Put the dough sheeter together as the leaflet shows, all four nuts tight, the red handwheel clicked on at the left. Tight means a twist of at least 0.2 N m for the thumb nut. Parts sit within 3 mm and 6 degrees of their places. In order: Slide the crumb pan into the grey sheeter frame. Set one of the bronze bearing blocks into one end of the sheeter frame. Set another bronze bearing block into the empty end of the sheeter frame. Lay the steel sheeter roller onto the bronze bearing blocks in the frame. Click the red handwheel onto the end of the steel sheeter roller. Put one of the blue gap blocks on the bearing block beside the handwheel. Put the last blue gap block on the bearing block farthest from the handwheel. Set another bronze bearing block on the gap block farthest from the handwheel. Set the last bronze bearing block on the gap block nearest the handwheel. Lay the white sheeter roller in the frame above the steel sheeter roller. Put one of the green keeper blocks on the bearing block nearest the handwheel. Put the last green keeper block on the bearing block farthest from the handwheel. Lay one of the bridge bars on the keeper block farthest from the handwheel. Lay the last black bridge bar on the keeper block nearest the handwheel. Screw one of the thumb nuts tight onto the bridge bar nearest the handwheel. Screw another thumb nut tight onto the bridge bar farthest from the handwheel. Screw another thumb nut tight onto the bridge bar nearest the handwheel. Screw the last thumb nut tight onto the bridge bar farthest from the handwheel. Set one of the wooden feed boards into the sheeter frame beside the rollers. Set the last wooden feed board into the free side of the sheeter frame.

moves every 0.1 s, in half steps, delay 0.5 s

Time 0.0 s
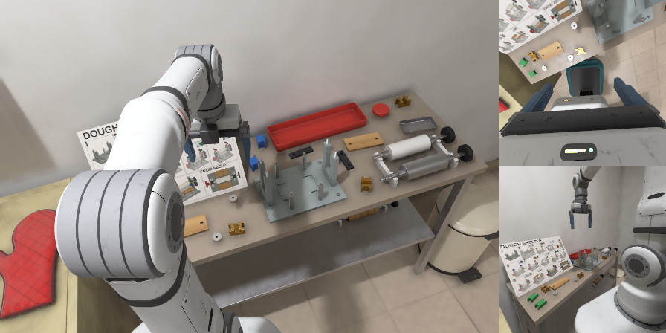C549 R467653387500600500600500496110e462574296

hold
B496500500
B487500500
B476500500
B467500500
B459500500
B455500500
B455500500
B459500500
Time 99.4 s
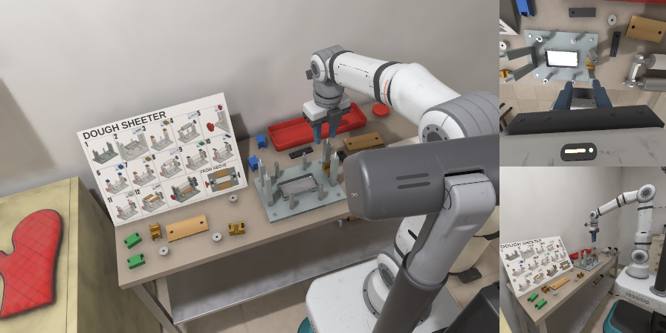C549 R526685427500600500587501549035e565604346

R419526455500462502500
R421532455500462500500
R423538455500462500500
R425542456498462502500
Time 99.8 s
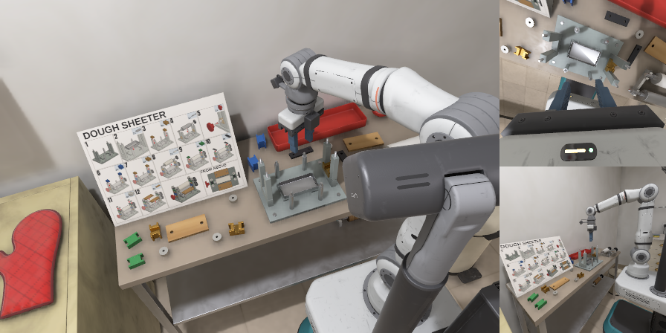C549 R511683418500600499572500569044e565604345

R427546458498460502500
R429552462500460502500
R433556462500462502500
R437562463500462502500
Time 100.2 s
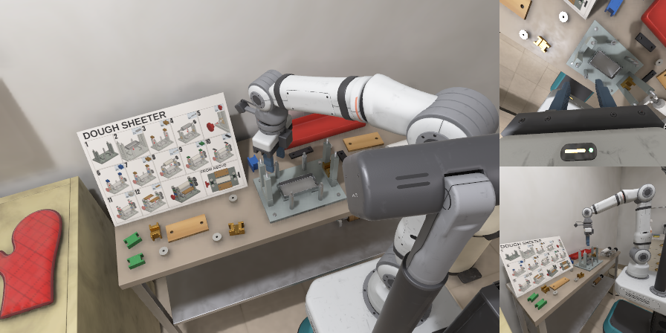C549 R494688409501600500550499587044e561604349

R443568467500462500500
R450574472500466500500
R460578477498470502500
R475566486498482502500
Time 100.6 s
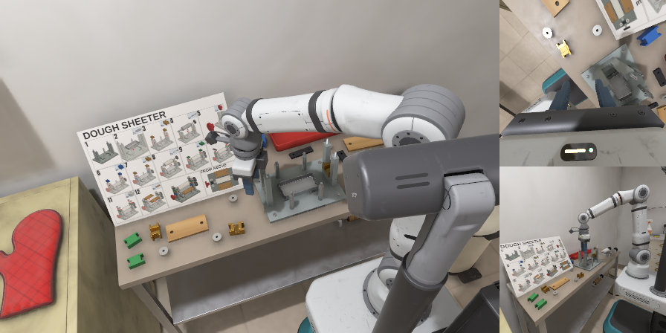C549 R479698400500600500522500598044e553605353

R489546493
R496524498
hold
hold
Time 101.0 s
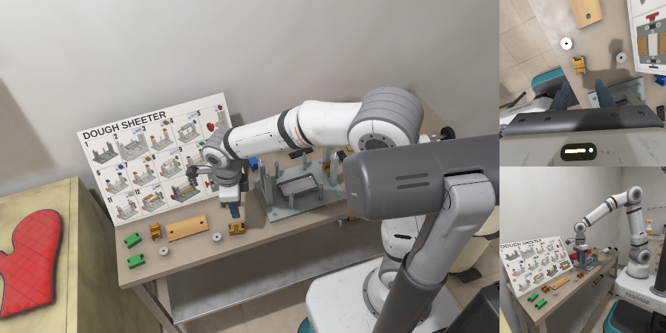C549 R467714393501600500495500600044e541608357

hold
R502516500
R502532500
R502540500
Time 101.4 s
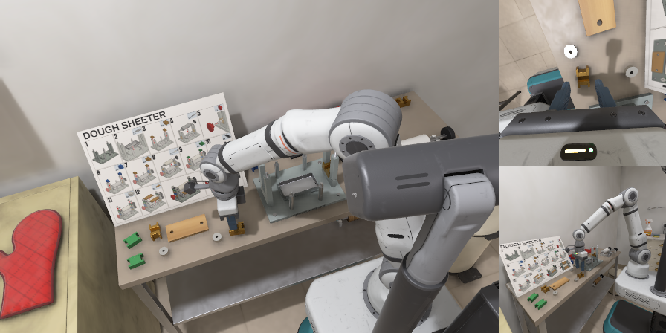C549 R464722391500600499490501600044e534611359

R504538500
R502532500
R500524500
R500514500
R500504500
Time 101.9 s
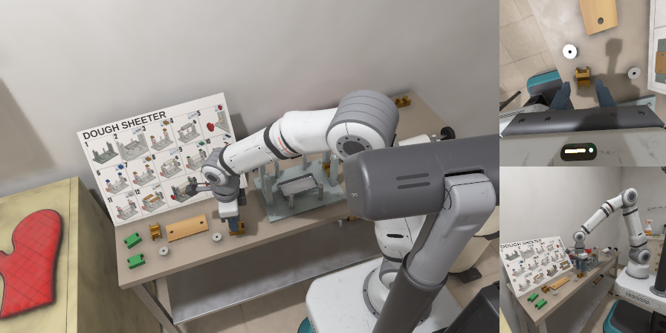C549 R465726392500600499490501600044e532611360

hold
R500500500502500500460
R500500500502500500460
R500500498500500500460
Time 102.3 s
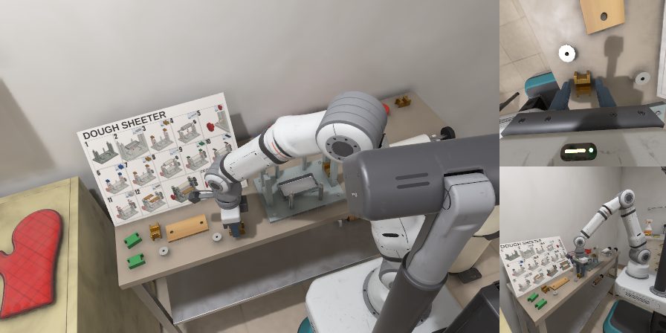C549 R465733391500600499490501600044e528613362

R500498500500500500463
hold
hold
hold
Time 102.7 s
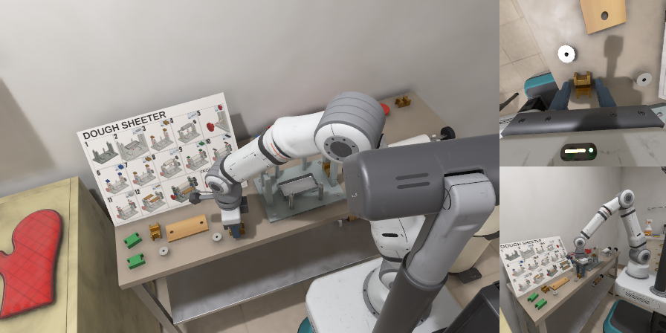C549 R465733392500600500490500600044e528613362

hold
hold
hold
R502476500
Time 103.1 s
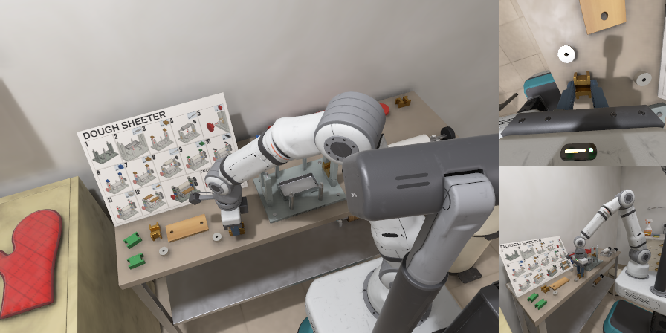C549 R465733392500600500490500600027e528613362

R504452500500502500500
R506440504500516500500
R505438508500530500500
R509442511498536500500
R513446513498536500500
R513448517500536500500
R515448517500538500500
R516448519500538500500
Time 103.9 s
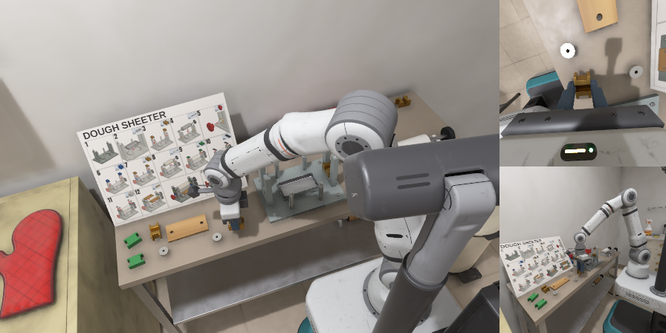C549 R466724392500600500498500600027e535610359

R518450522500536500500
R518452522500536500500
R520454522500536500500
R522456524500536500500
